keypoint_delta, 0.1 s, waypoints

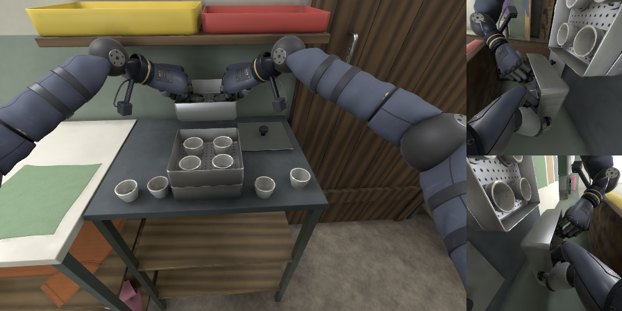R 6 269 602, -4 71 70, -100 0 -6, 0, tips 16 42 123, 23 53 126, 4 54 124, -12 54 121, -28 51 110. L -159 269 591, -4 71 70, -100 0 -6, 0, tips 16 -40 124, 22 -51 126, 4 -52 126, -12 -52 121, -27 -49 109. Base. Head 0 40. Camera 422, 0 64 77, 100 0 0

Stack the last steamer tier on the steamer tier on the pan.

R501494497500501500500500501t503529485i497481491m500493496r501495498l500501500 L499493497500500500500500501t504471486i497519490m500509494r500503498l500500500 B501500500 E505500
